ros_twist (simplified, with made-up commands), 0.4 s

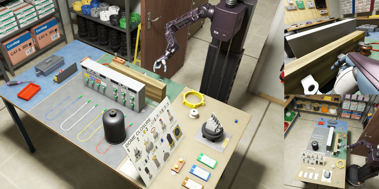R 504 -239 155, 60 44 -66, 57 -82 -3, 40, tips 13 3 105, 13 76 105, 5 37 62, -8 34 55, -18 32 50. Base. Camera 1737 542 1331, -57 -43 -70, -61 80 0

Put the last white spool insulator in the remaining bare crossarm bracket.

twist: {linear: {x: 0.032, y: 0.230, z: -0.029}, angular: {x: 0.05, y: -0.09, z: 0.46}}
gripper: {position: 0.041}
thumb: {thumb_x: 0.000, thumb_y: 0.000, thumb_z: 0.000}
index: {index_x: 0.000, index_y: 0.000, index_z: 0.000}
middle: {middle_x: 0.000, middle_y: 0.000, middle_z: 0.000}
ring: {ring_x: 0.000, ring_y: 0.000, ring_z: 0.000}
little: {little_x: 0.000, little_y: 0.000, little_z: 0.000}
cmd_vel: {linear: {x: 0.000, y: 0.000}, angular: {z: 0.000}}
